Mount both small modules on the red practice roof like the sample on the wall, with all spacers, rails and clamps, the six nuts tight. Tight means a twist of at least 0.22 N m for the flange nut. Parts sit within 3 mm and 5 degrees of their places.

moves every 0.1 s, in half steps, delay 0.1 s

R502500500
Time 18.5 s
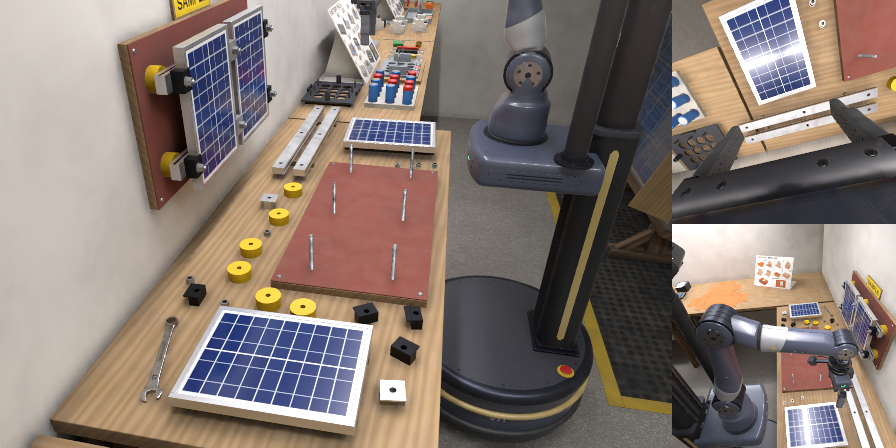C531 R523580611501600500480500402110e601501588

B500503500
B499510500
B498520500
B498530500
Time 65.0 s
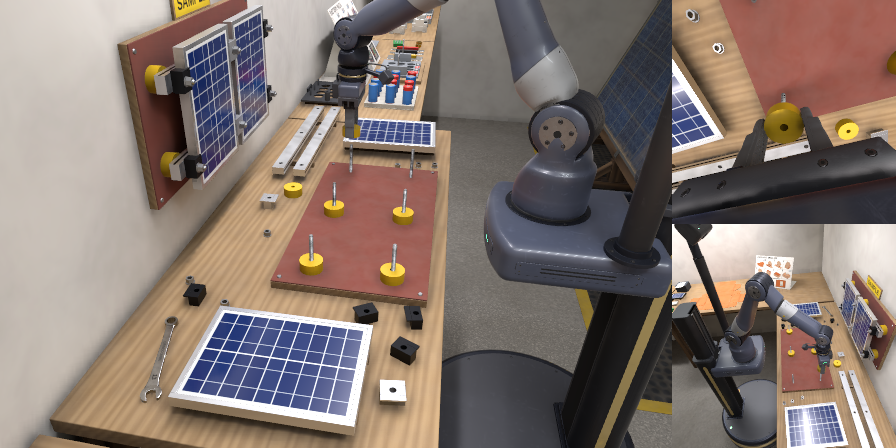C531 R512626554500600500481500402043e566515516

R502524500
R502520500
R502524500
R502536500
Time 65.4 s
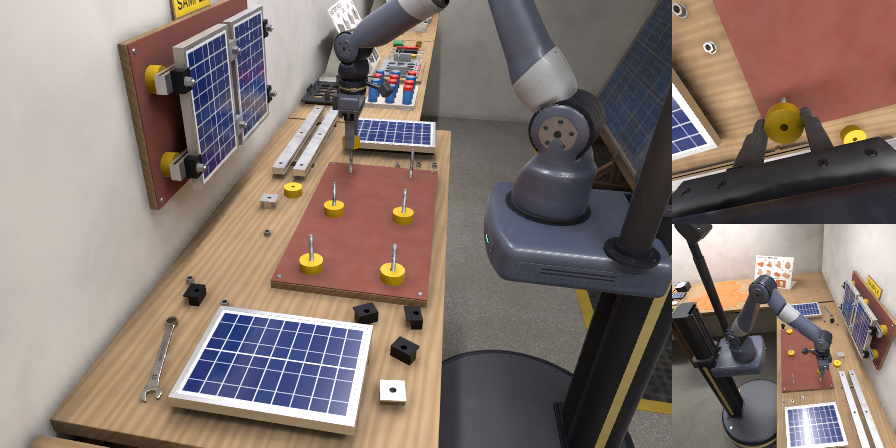C531 R512631554500600500481500402043e564517517

R500550500
R500558500
R502556500
R502544500
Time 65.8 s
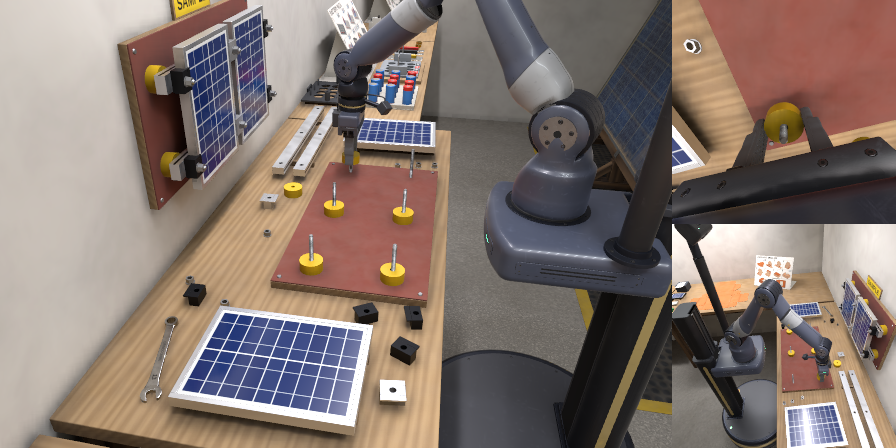C531 R512643554500600500481500402043e559523521

R502528500
R502512500
hold
hold
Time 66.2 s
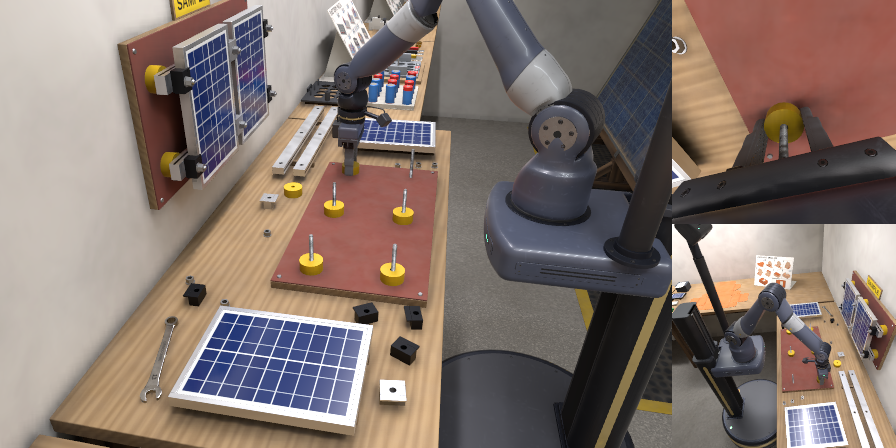C531 R512647554500600500481500402043e557525522

R502500500500500500515
hold
hold
hold
R500492500
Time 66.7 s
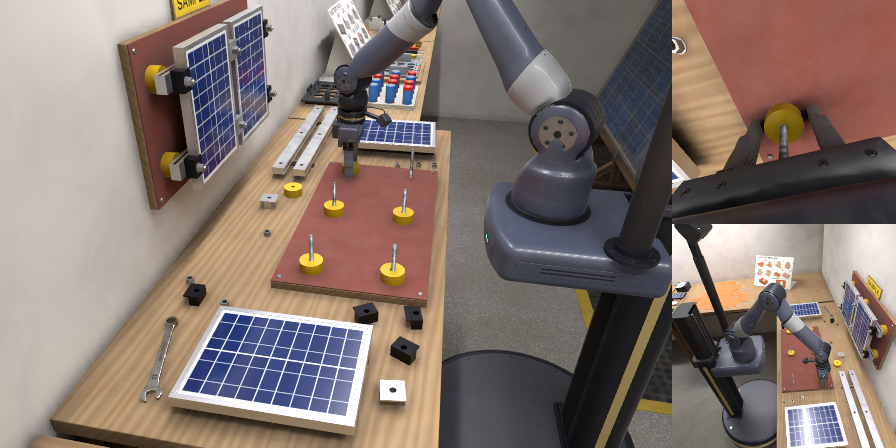C531 R512647554500600500481500402058e557525522

R500478500
R493464496500502500500
R482454486500504500500
R463460474500506500500
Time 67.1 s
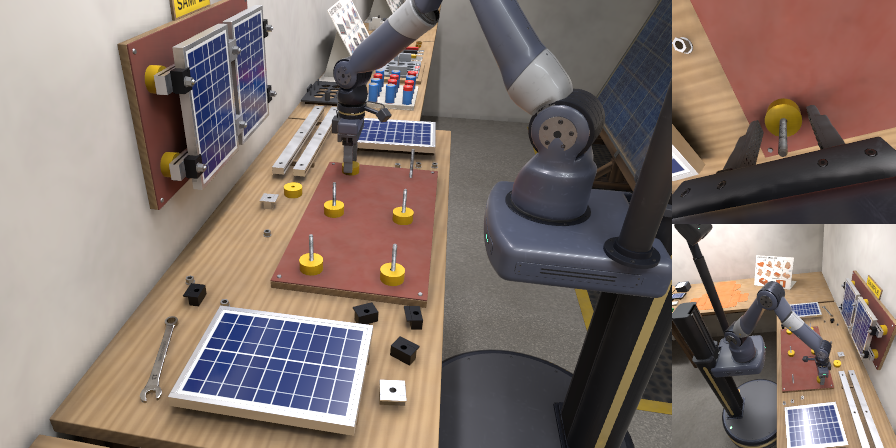C531 R511642554500600500479500402058e559522520

R442474465500508500500
R424492451500510500500
R407500441500514500500
R402504438500514500500
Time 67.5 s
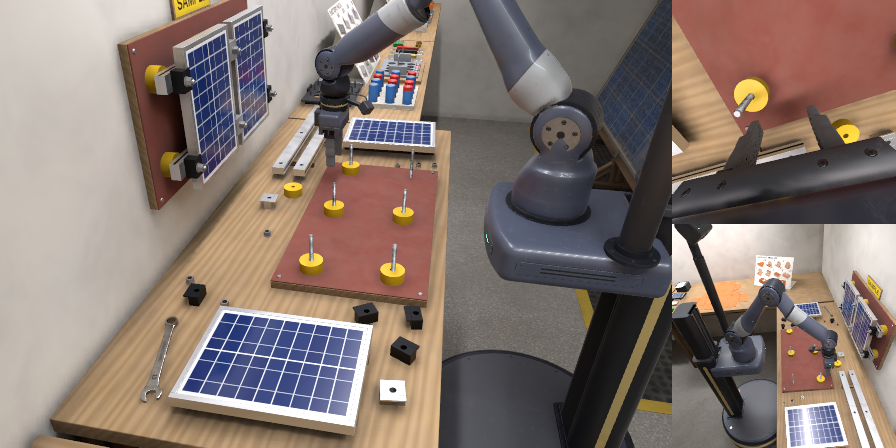C531 R496638545500600500473500404058e552525514

R412506443500512502500
R431504455499510502500
R458500471499508502500
R480500486
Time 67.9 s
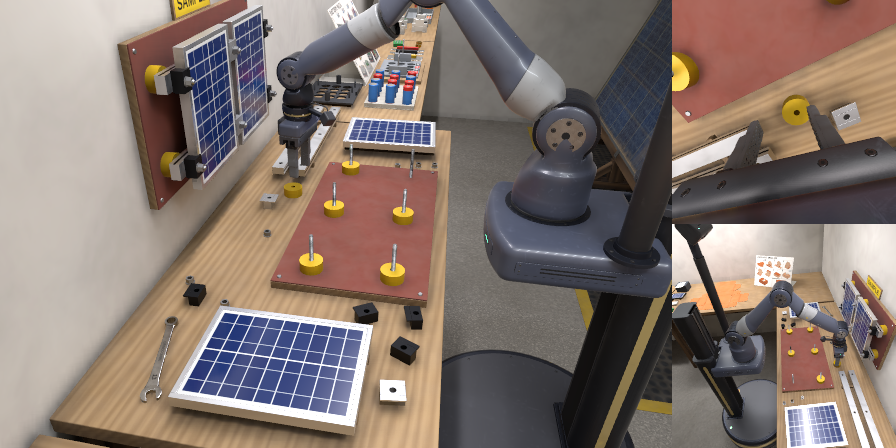C531 R479639534500600500464500407058e543532510

R493500496
R500500500500500500500
hold
hold
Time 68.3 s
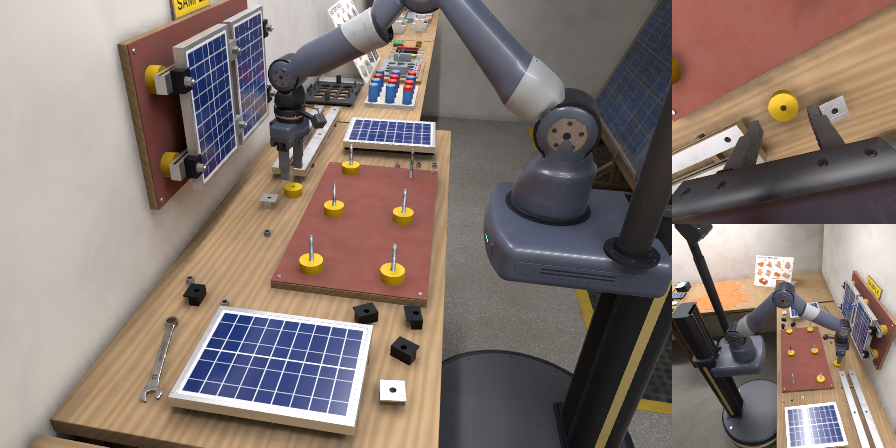C531 R477639533500600500463500407058e543532509

hold
hold
R502496501
hold
R502498501
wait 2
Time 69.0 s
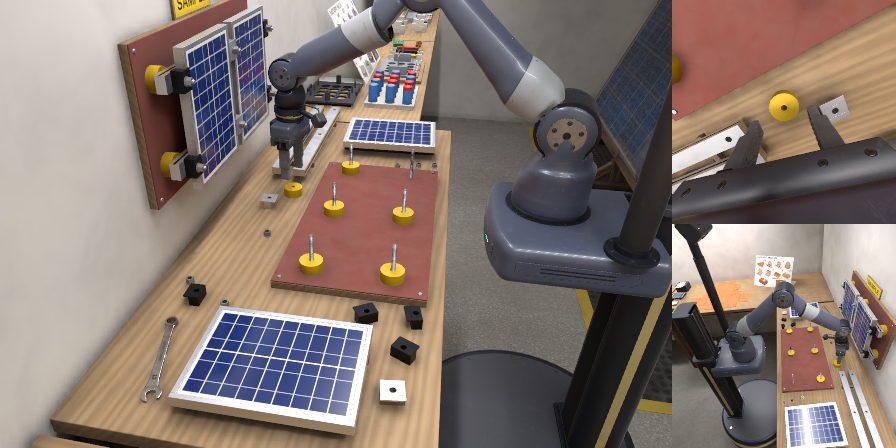C531 R477639533500600500463500407058e543532509

R502512500
R504528499
R504542499
R502548500
R502544500
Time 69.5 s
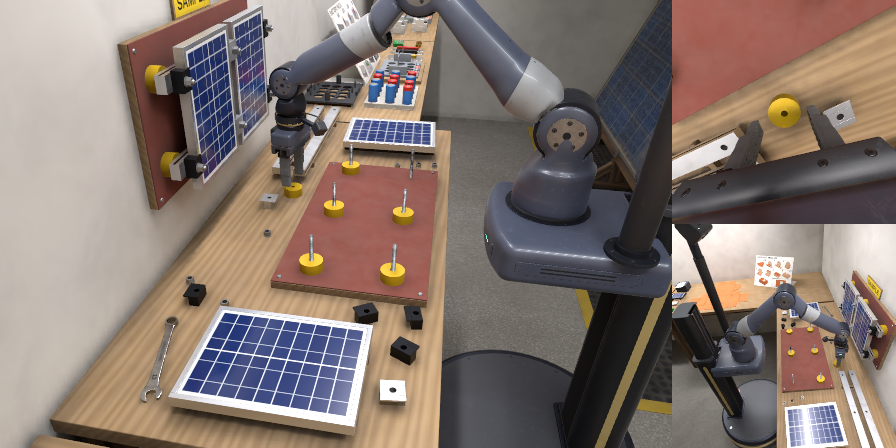C531 R477646533500600500463500407058e540536510

R502532500
R502516500
hold
hold
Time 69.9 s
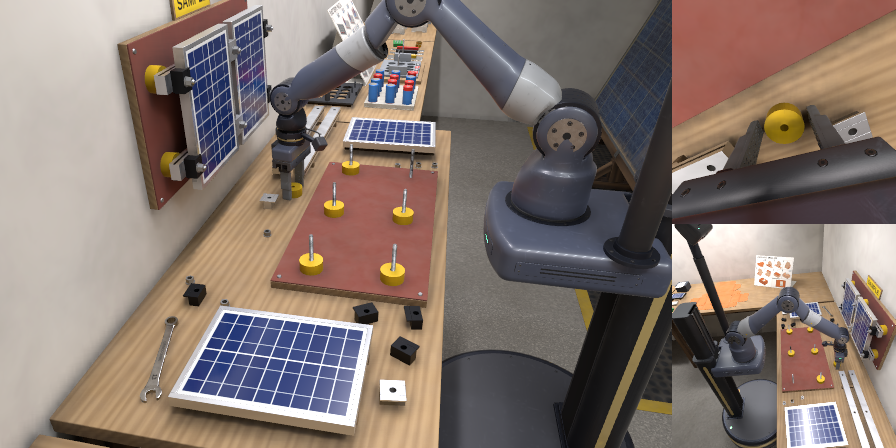C531 R477652533500600500463500407058e538539511

R502498501500500500477
hold
hold
hold
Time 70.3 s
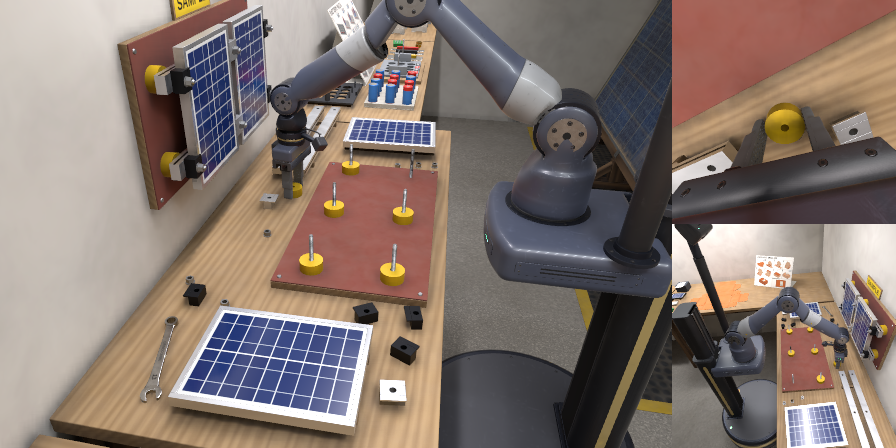C531 R477652533500600500463500407042e538539511

hold
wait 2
R504490501500500500504
R511480501
R530472505
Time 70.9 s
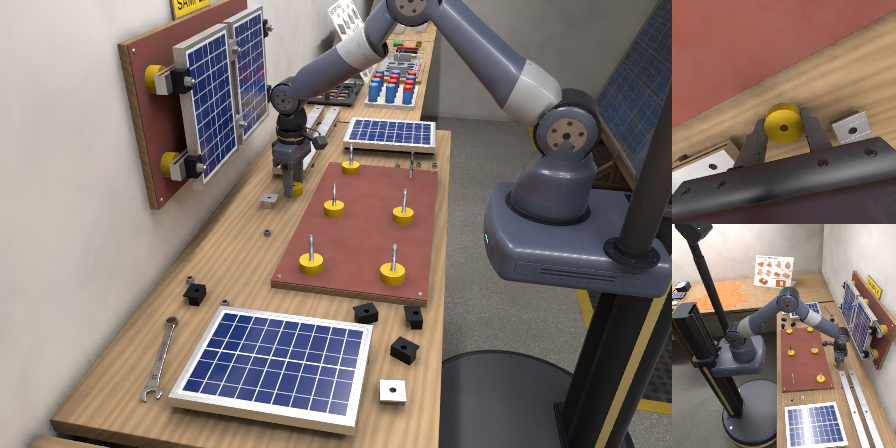C531 R478650533500600500463500407042e539537511

R550466510
R572458515
R589448517
R599444519
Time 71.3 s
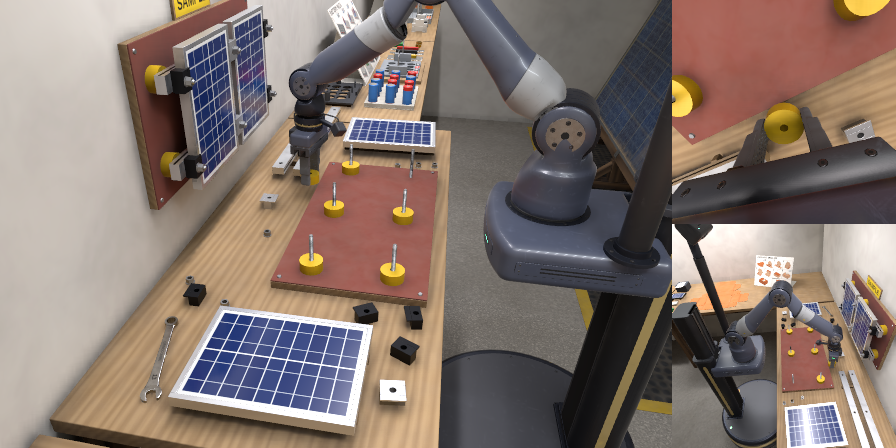C531 R493641536500600500463500407042e550525511

R600444521
R602442520
R602442520
R602442520
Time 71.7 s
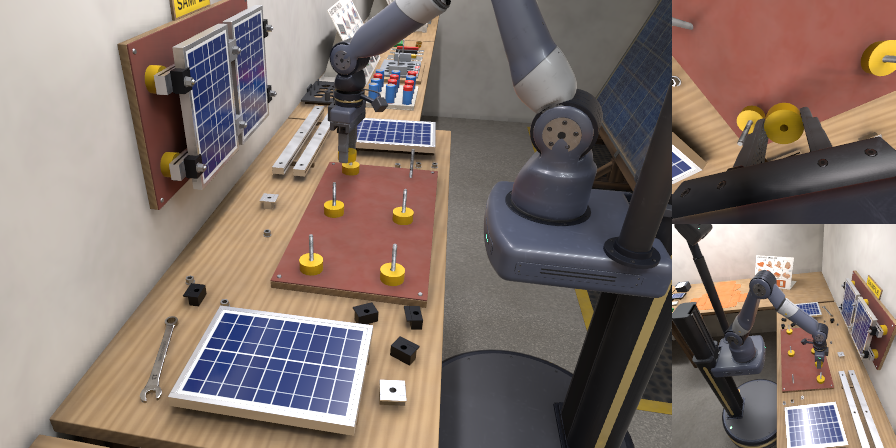C531 R517627541500600500463500407042e568512509

R602442522
R602442522
R600442521
R589450517
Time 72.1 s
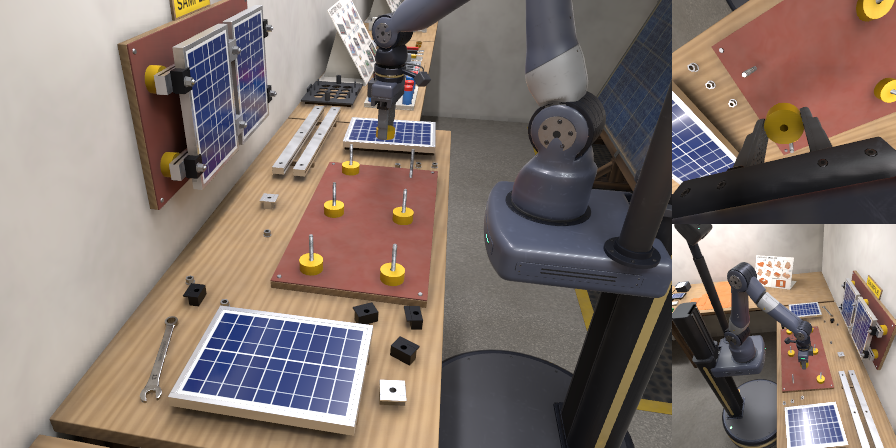C531 R537616545499600500463500407042e587504504

R574458515
R552470512
R529484507
R513492503
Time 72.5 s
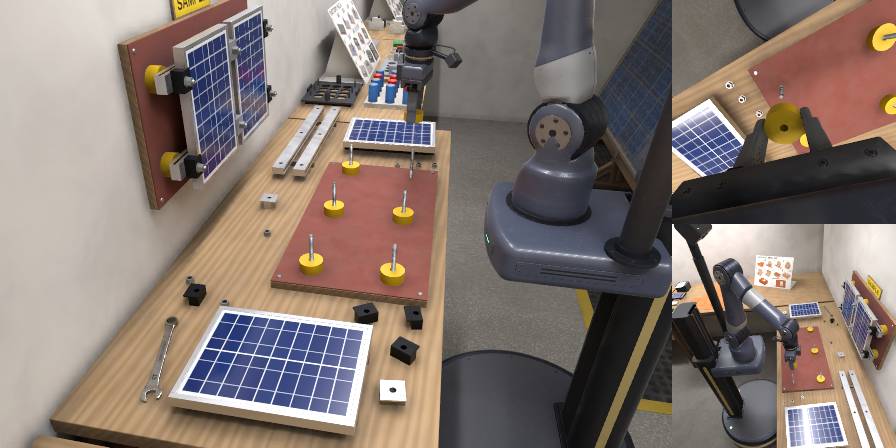C531 R548610547500600500463500407042e596501499

hold
hold
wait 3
R498500500
hold
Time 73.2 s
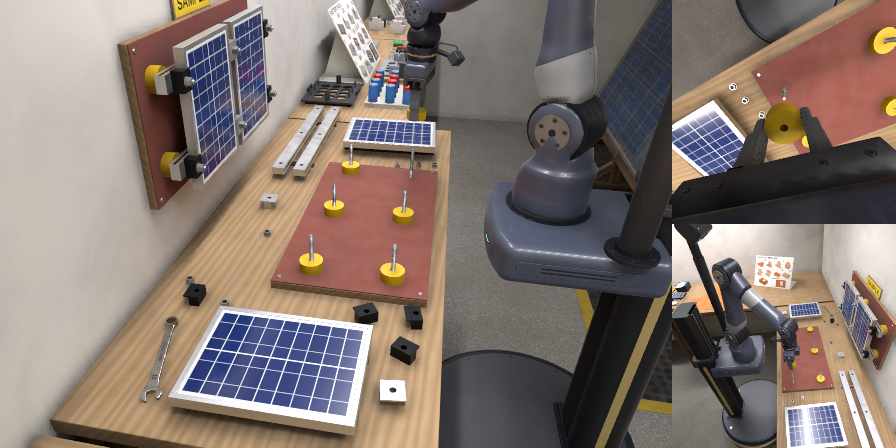C531 R549609547500600500463500407042e596501499

hold
hold
R502512500
R502526500
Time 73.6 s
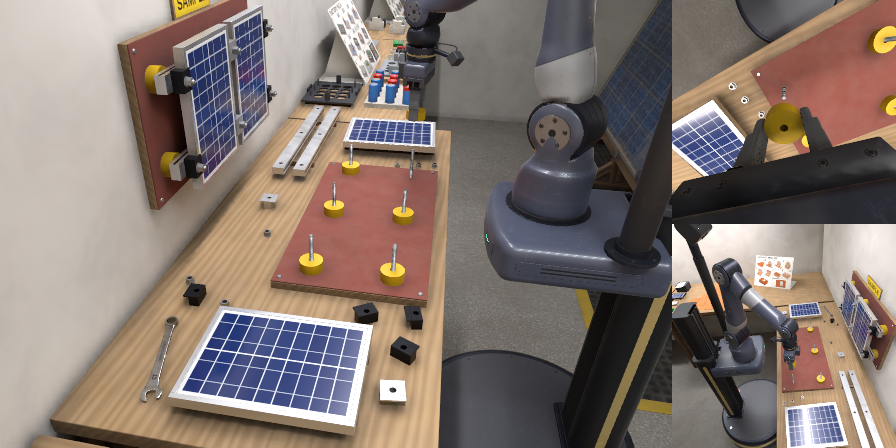C531 R549610547500600500463500407042e596501499

R500548502
R500564500
R500564500
R500554500
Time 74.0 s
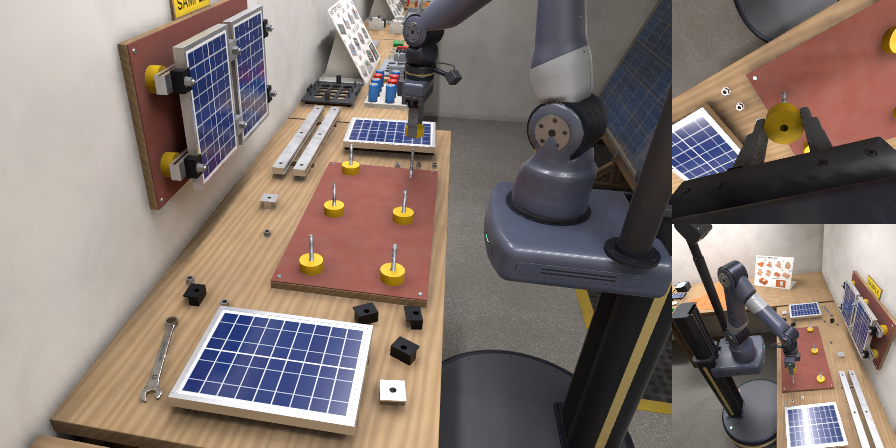C531 R549623547500600500463500407042e590503505

R502540500
R500526500
R500520500
R500524500
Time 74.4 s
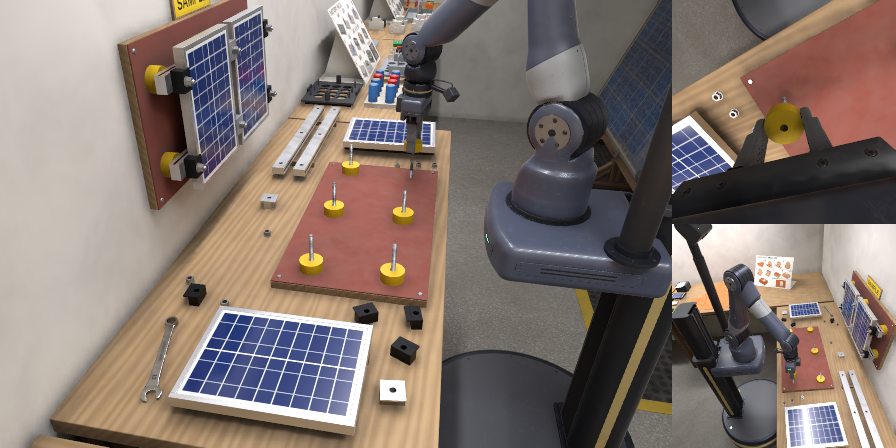C531 R549630547500600500463500407042e586505509

R500538500
R500550500
R500556500
R500558500
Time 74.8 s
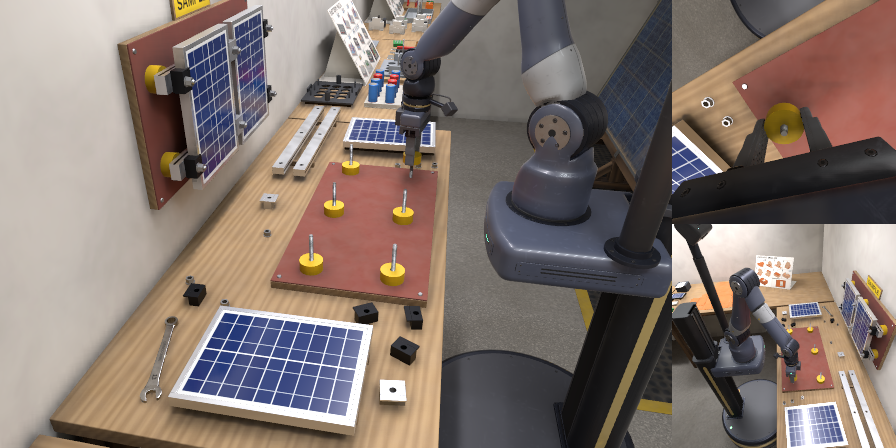C531 R549640547500600500463500407042e579509516

R500546500
R500530500
R502514500
hold
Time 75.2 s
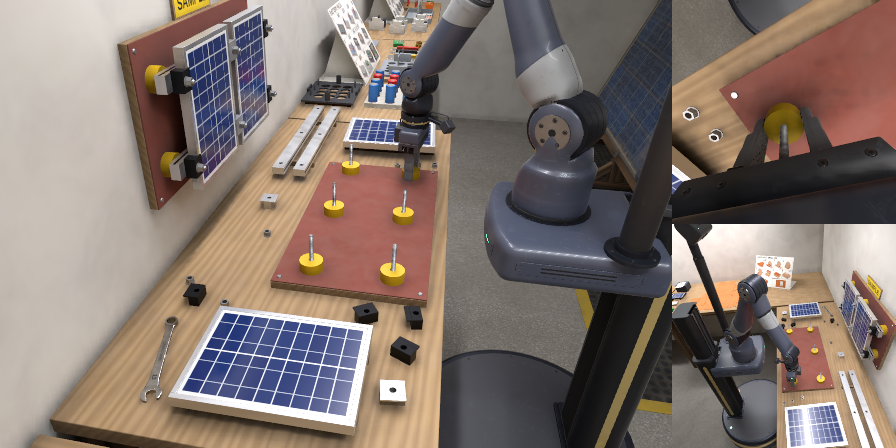C531 R549647547500600500463500407042e575513520

hold
R500500500
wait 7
R500500500500500500512
hold
hold
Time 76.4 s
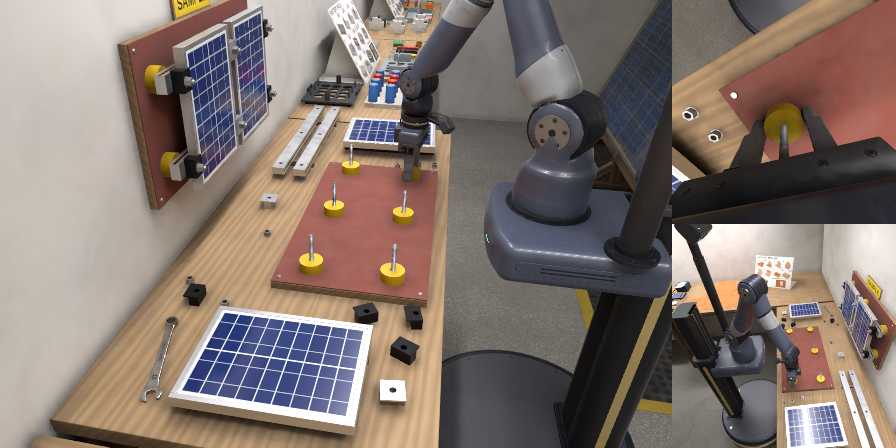C531 R548647547500600500463500407054e575513520

hold
R502496500
R500486500
R498472500500496500500
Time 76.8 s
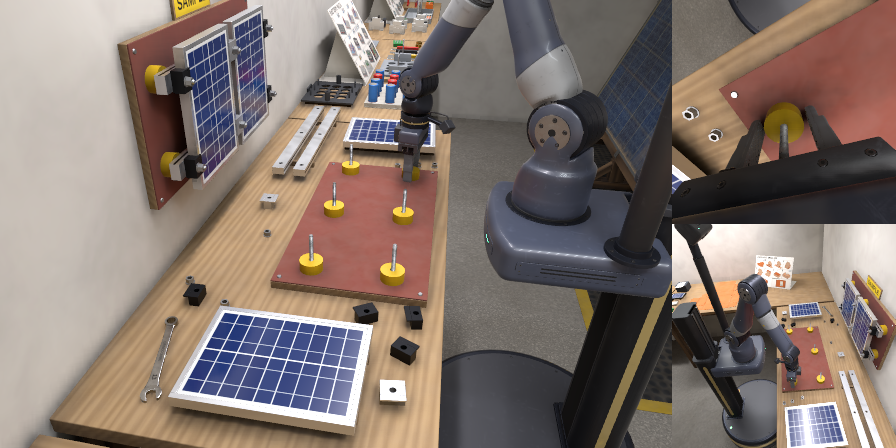C531 R548646547500600500463500407054e575512520

R485454499500488502500
R470444497500478502500
R453450493500464500500
R440462492500452498500
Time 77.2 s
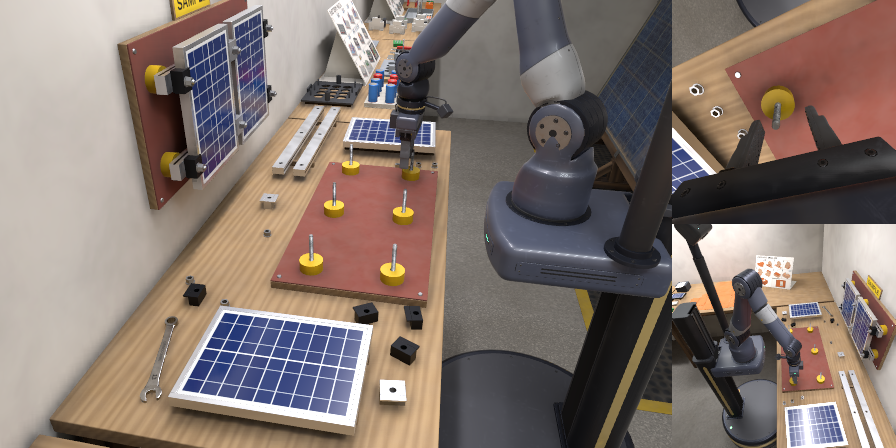C531 R542636546500600500480500402054e579509513

R430472492500444500500
R426476492500442500500
R424478492500440500500
R424478492500440500500
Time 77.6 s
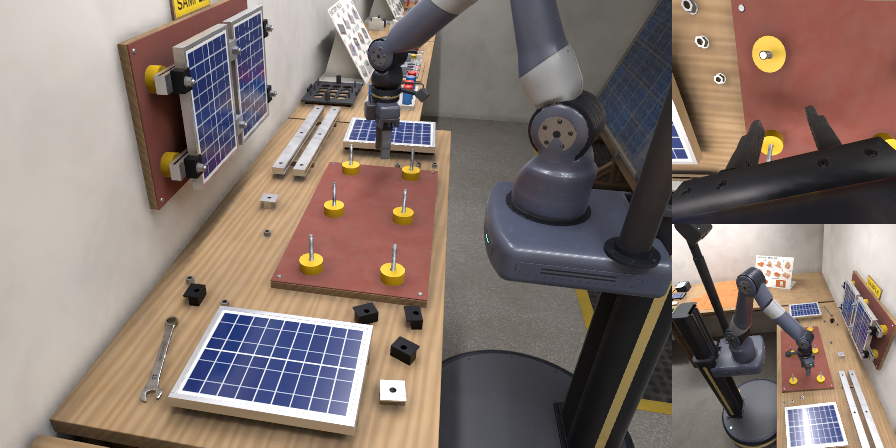C531 R526630545500600500523500403054e573510511

R422476492500438500500
R422476492500438502500
R424478492500440502500
R424476492500440500500
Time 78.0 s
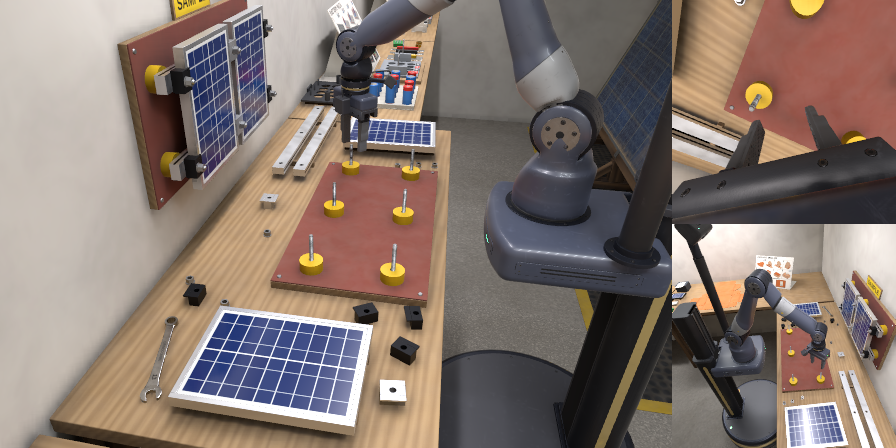C531 R509625543500600500565500424054e566514510

R422476492500440500500
R424478492500440502500
R428478491500442502500
R434482492500448500500
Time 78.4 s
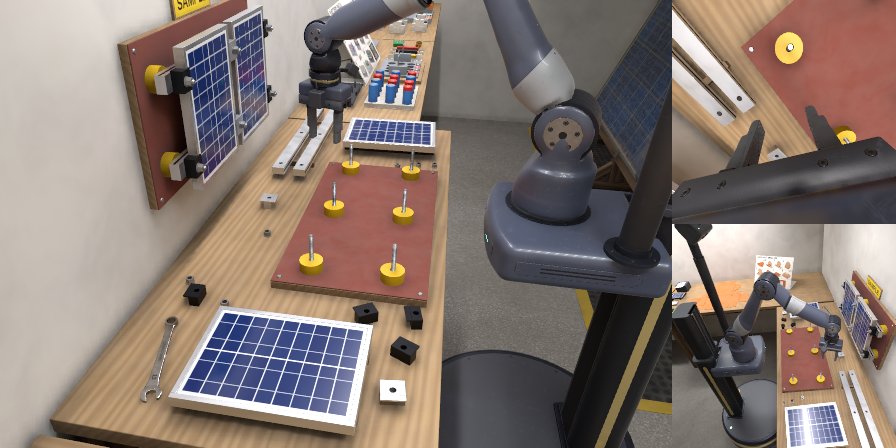C531 R492620542500600500592500460054e558519510

R452498495500462500500
R467512498500472500500
R483520498500484502500
R493522498500494502500
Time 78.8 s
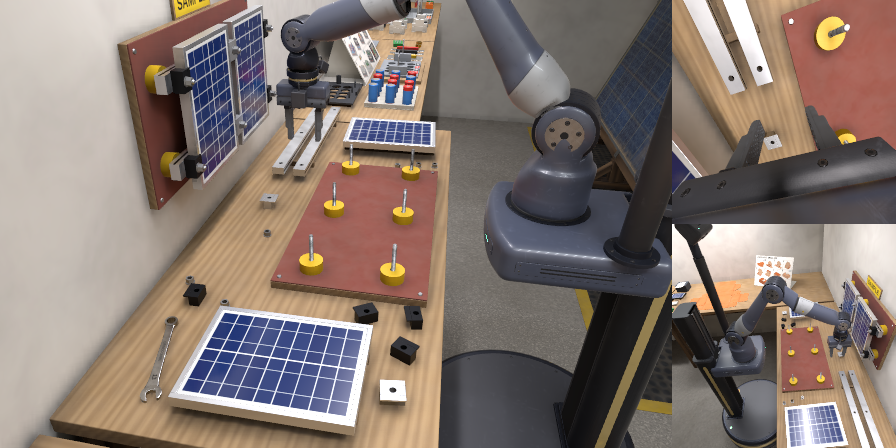C531 R483622541500600500598500482054e552524511

R500514500
hold
hold
hold
hold
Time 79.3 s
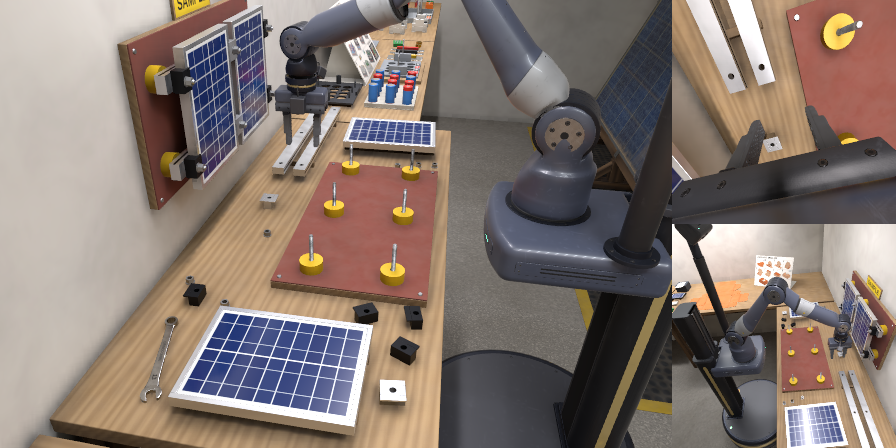C531 R483624541500600500598500482054e551525511

hold
hold
R504498499
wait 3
B500496500
B500487500
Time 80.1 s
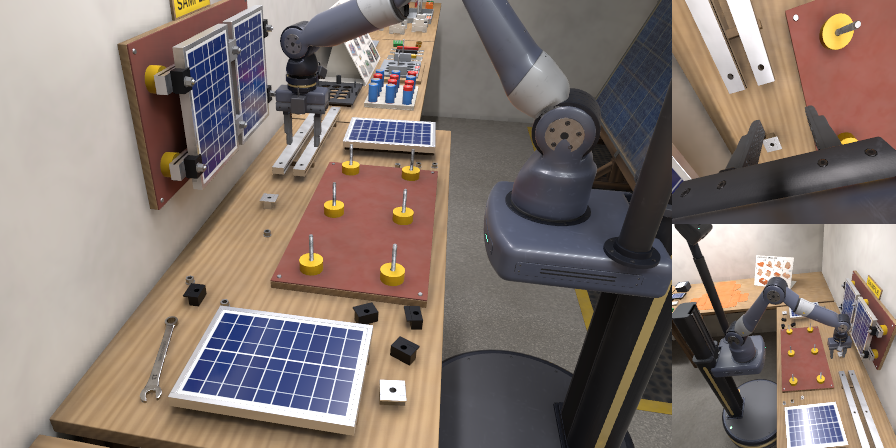C531 R483624541500600500598500482054e551524511

B500474499
B500462499
R503498505498500500500 B500452499
B500444499
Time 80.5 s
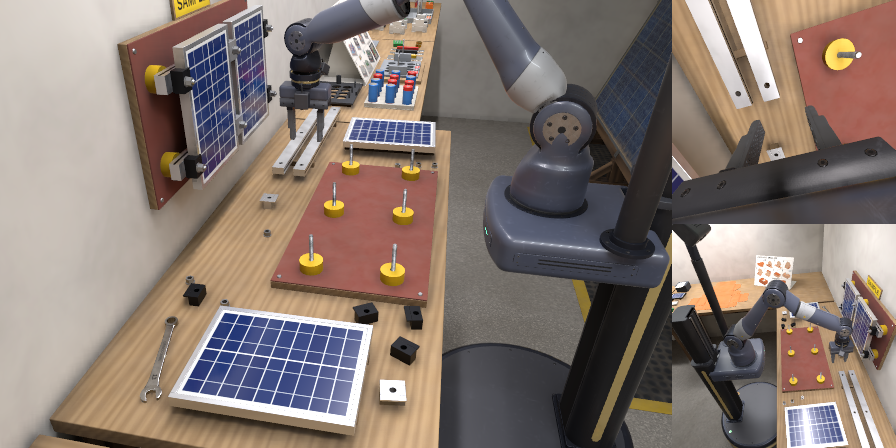C531 R486624556500600500598500482054e554524527

B500440499
B500438499
B500439499
B500443499
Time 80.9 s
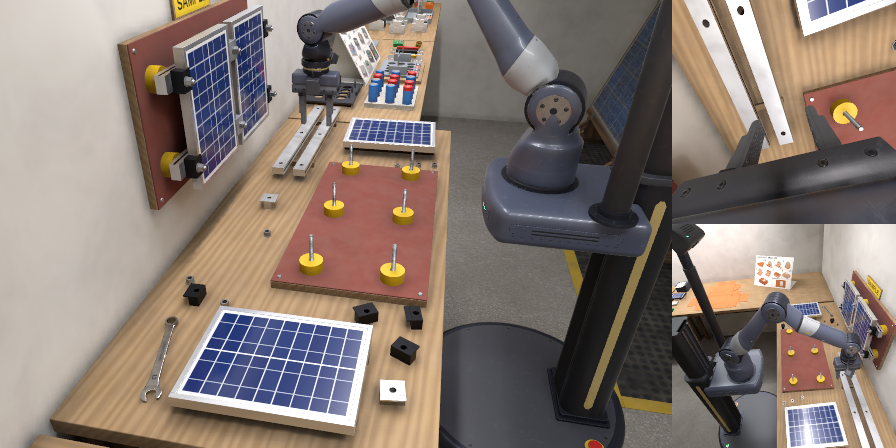C531 R491624580500600500598500481054e560524554

B500450499
B500458499
B501467499
B501480499
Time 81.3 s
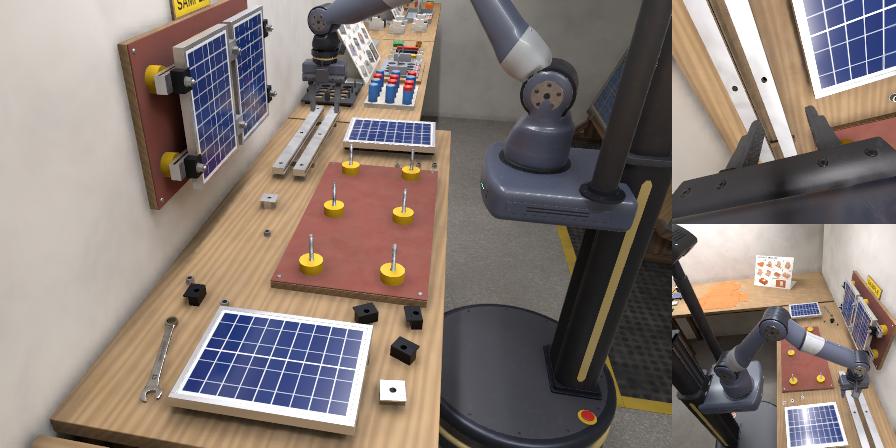C531 R496624602500600500598500481054e564524573

hold
hold
hold
hold
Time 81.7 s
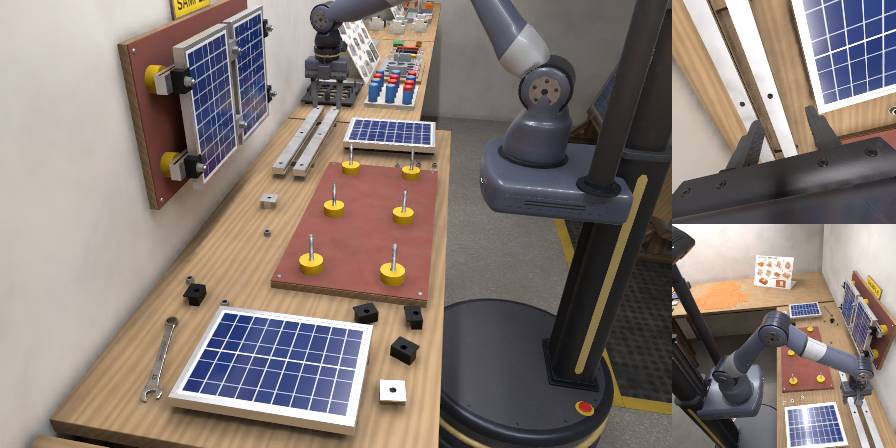C531 R496624604500600500598500481054e564524574

hold
hold
hold
R500494500500500500488
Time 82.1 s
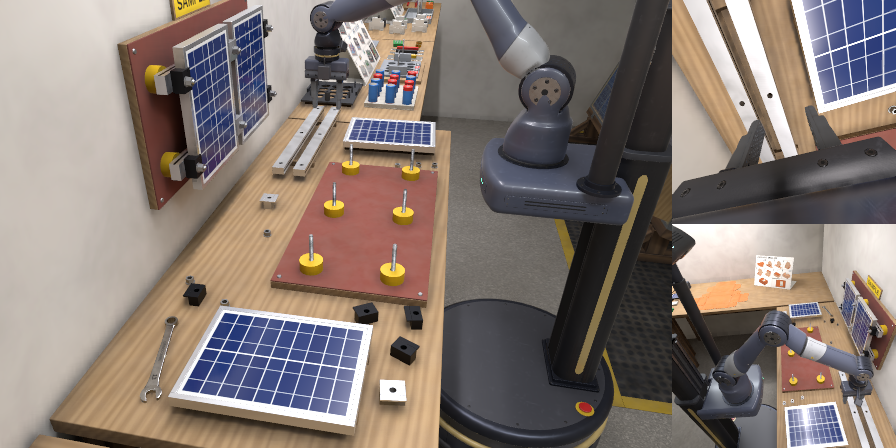C531 R496624605500600500598500481053e564524574

R499494502
R495512505
R490534511
R485554514500502500500
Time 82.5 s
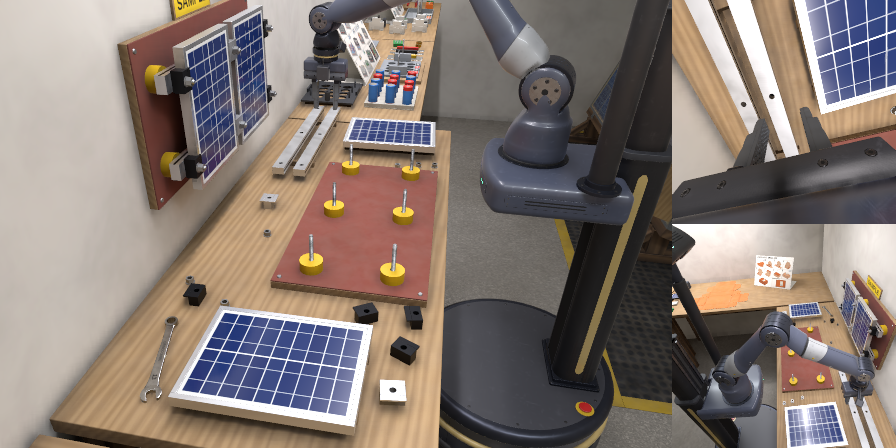C531 R494628606500600500598500481042e562527575

R483560515
R486550512
R492530508
hold
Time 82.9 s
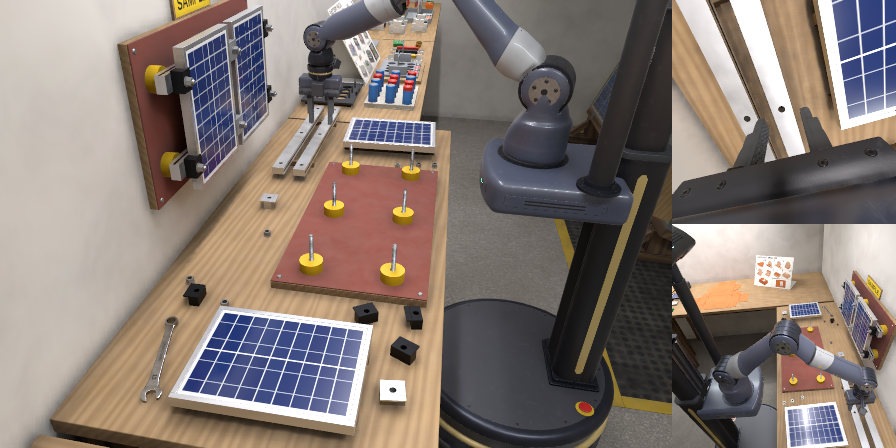C531 R491638609500600500598500480042e556534578

R500502500
hold
hold
hold
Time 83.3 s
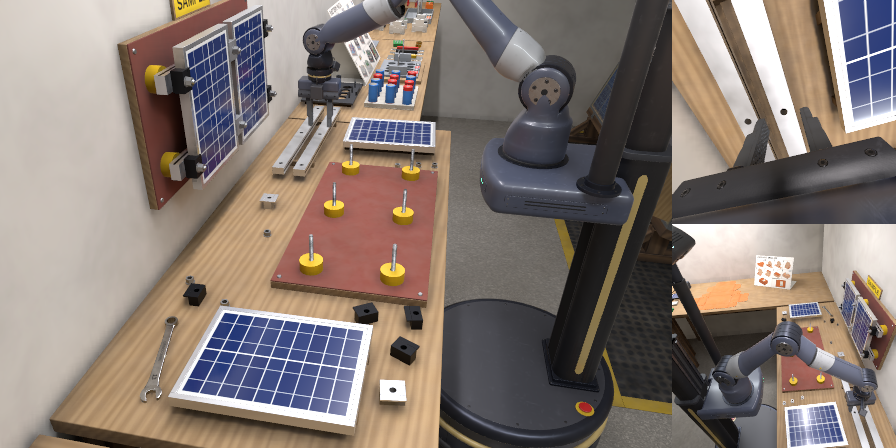C531 R491638609500600500598500480042e556534579

hold
R502508500
R502520500
R502532500
R502538500
R502534500
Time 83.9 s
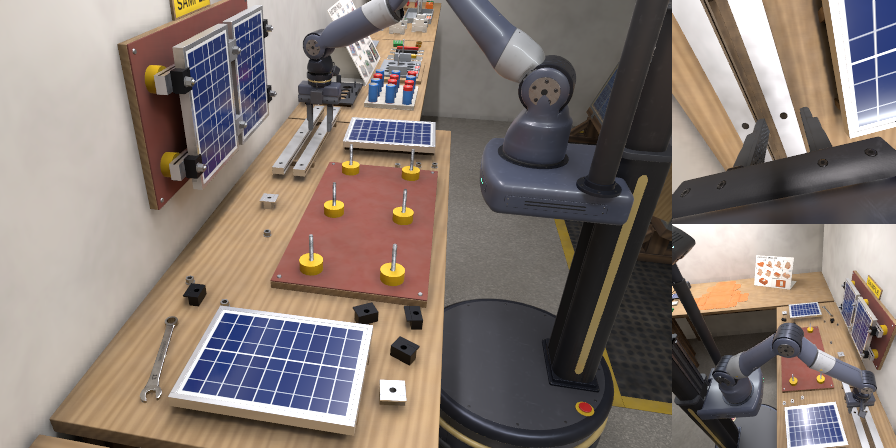C531 R491644609500600500598500480042e554537580

R502524500
R502512500
hold
hold
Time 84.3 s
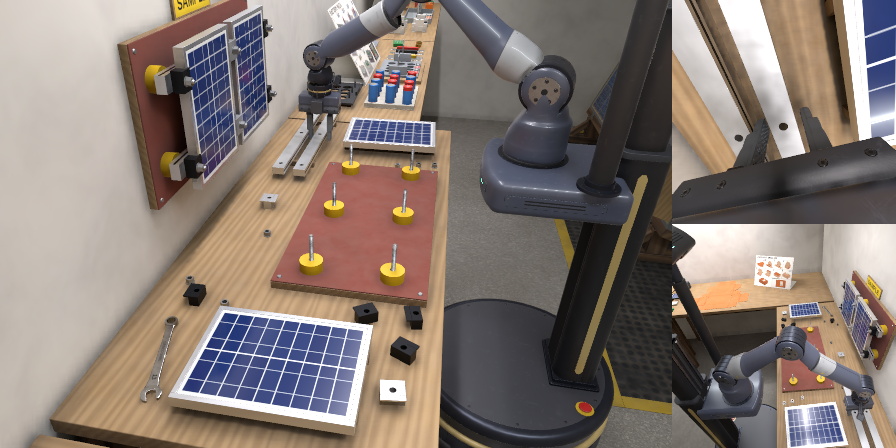C531 R491649609500600500598500480042e553539580

R502498500502502500480
hold
R502498500500500502500
hold
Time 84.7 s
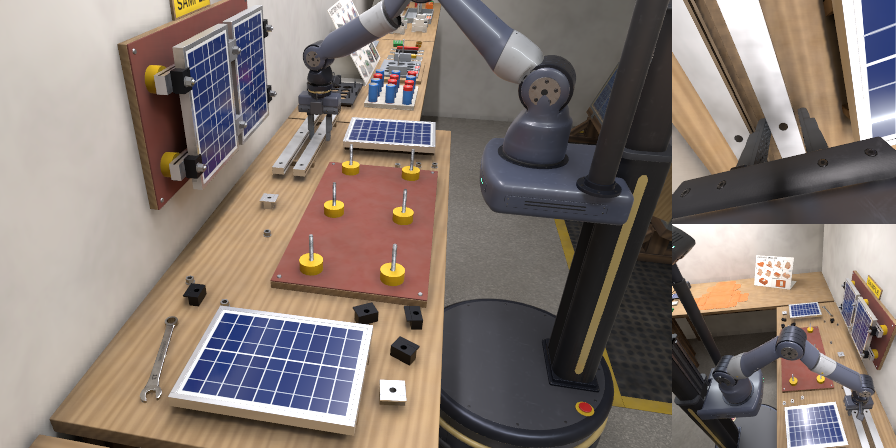C531 R491649608500600501598500479030e553539580

R502498501
hold
R502496501
R502484500
R503468497
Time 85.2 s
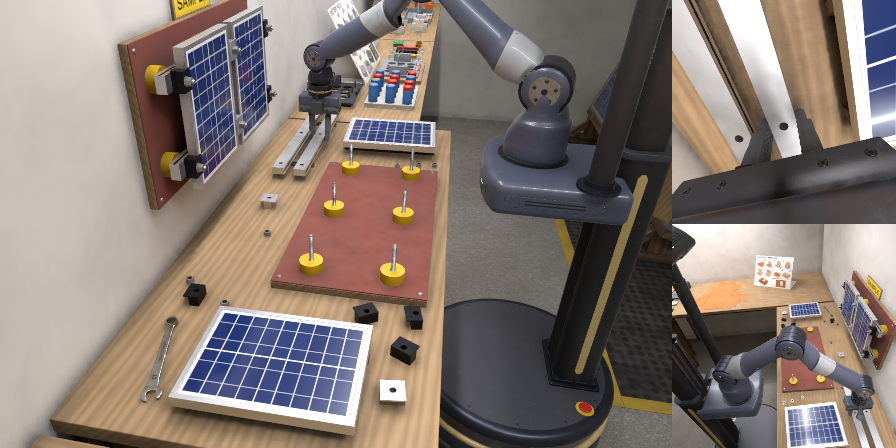C531 R491648609500600501598500480030e553538580

R505444488500500500500
R511426477
R520430458
R527444437
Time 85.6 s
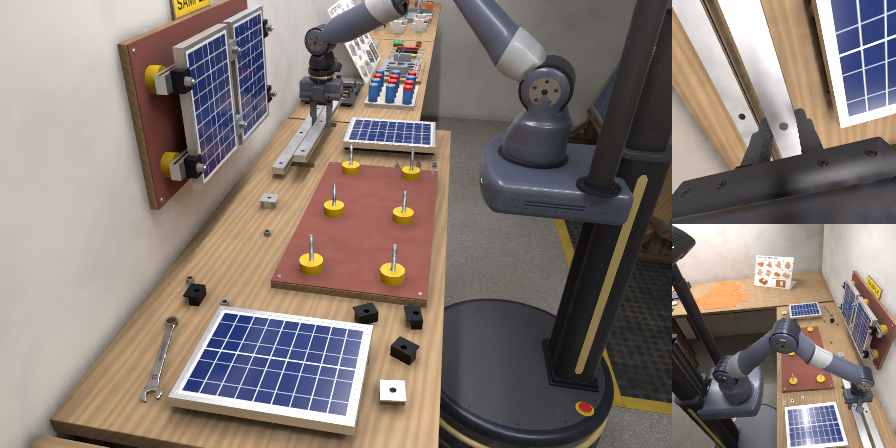C531 R494635603500600501598500480030e559529575

R536462414
R545476395
R549484386
R549486386
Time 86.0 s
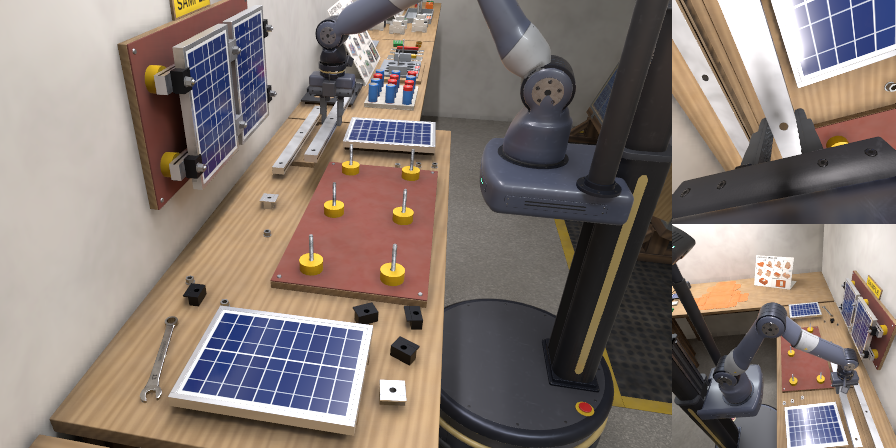C531 R502629582500600501598501479030e567518563

R550486388
R549486386
R547486387
R549486386
